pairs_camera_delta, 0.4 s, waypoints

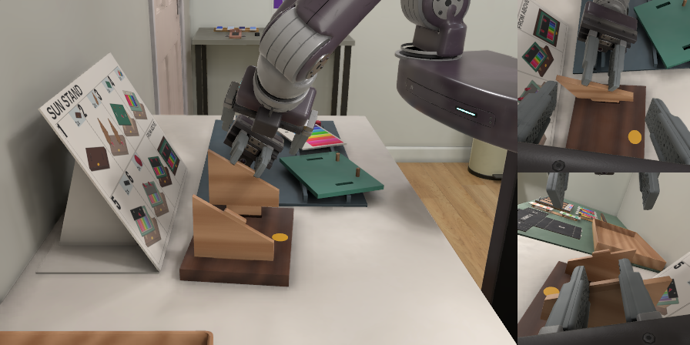R -16 -19 908, -9 38 -92, -86 -49 -13, 33. L 5 -60 822, -16 36 92, 94 33 4, 94. Base. Camera 443, 1 -92 -38

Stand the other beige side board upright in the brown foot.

R: position x=+0 y=+9 z=+3 rotation rx=-0.5 ry=+0.4 rz=+0.2 grip=-33 | L: position x=+0 y=+0 z=+0 | base forward=+0 left=+0 turn_left=+0.0
